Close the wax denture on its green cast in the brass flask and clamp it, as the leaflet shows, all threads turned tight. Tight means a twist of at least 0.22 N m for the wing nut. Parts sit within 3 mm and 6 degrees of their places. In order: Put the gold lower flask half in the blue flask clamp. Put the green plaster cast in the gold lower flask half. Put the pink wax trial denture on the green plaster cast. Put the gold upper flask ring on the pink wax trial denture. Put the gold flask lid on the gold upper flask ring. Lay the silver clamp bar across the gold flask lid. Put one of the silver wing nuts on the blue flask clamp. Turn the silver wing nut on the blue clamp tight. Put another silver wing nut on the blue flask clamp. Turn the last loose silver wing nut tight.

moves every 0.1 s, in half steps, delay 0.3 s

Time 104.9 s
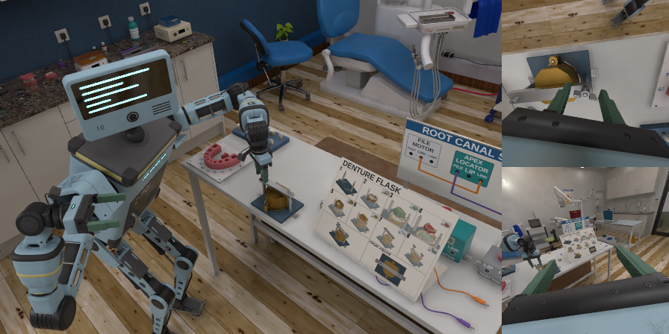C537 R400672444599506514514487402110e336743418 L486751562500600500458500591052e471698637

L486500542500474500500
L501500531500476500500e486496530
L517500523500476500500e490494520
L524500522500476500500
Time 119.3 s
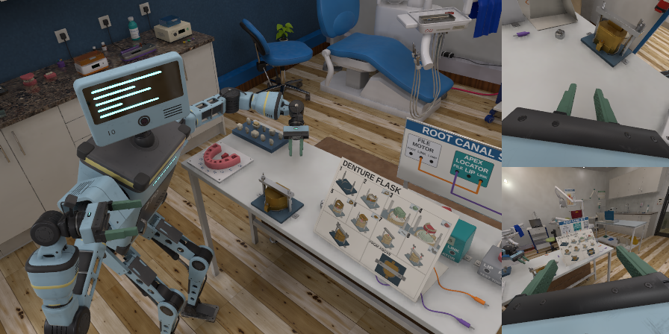C537 R415672435598506517517487402110e352743407 L526761608490558419401500513034e457717665

B558479516
B562477517
B564476517
B566476518
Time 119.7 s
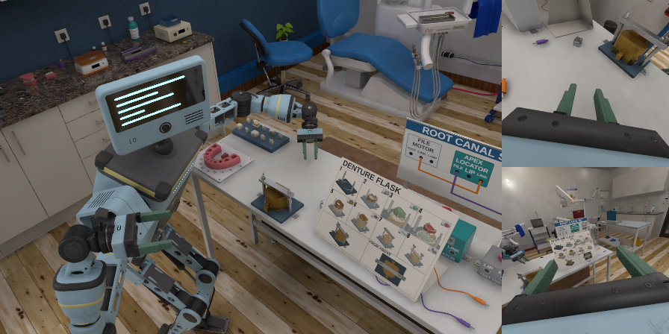C537 R438672422598506521521487403110e376743392 L542761600493558419400500509034e471717654

B567476518
B568476519
B567476519
B567475518
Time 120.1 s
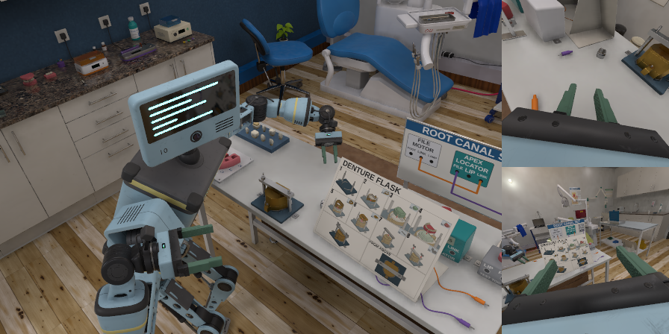C537 R468672407596506526527487404110e408743374 L562761590497558418400500503034e488717641

B566475518
B564477517
B561478517
B558479516
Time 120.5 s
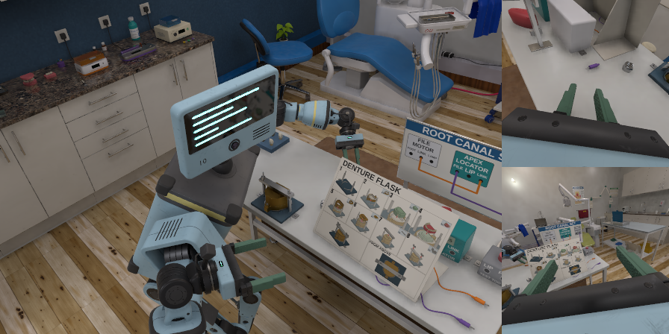C537 R501672394595506531532487406110e443743357 L584761582502558418400500498034e507717628

B555480515
B551481514
B547482513
B541484511
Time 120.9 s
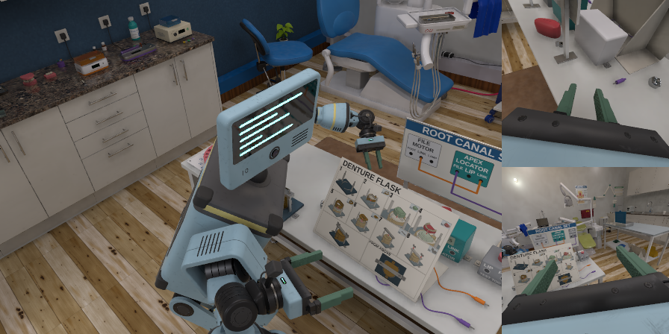C537 R531672383593506536537487408110e475743343 L605761575506558419400500492034e526717617

B536487510
B531489508
B525491507
B518493505
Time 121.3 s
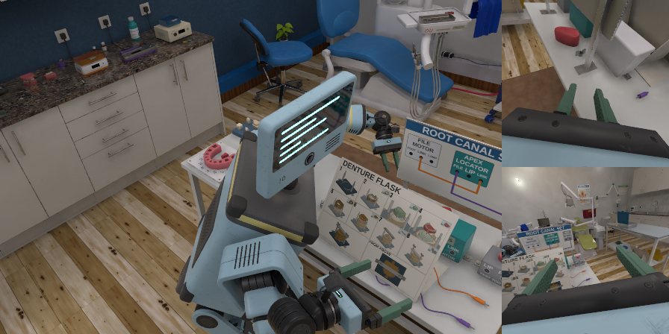C537 R555672375591506540540487409110e500743333 L621761570509558419401500489034e540717609

B512495503
hold
hold
hold
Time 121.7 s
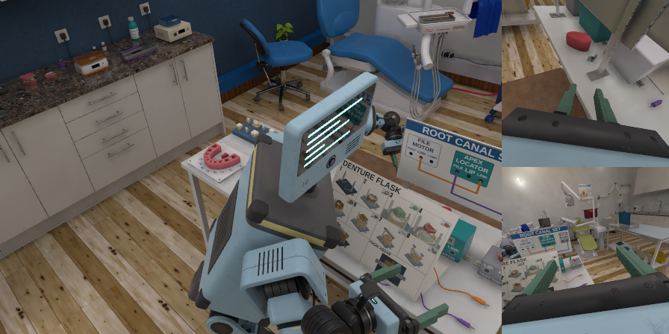C537 R568672372591506542542487410110e514743329 L630761568511558419401500486034e548717605

hold
hold
L509510473499506501500
L516518447497510500500
